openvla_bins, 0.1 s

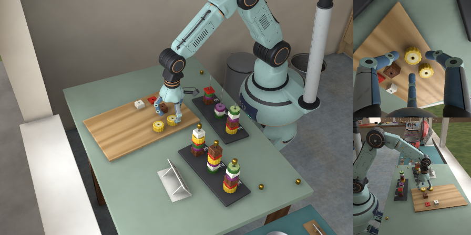R -18 -16 1466, -1 72 69, -57 56 -60, 65, tips 0 -40 146, 35 20 146, -36 20 146. Base. Camera 1054, 2 -73 -69

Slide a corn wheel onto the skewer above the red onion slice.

129 134 133 128 128 128 94 128 138 128 120 123 127 136 123 127 128 128 128
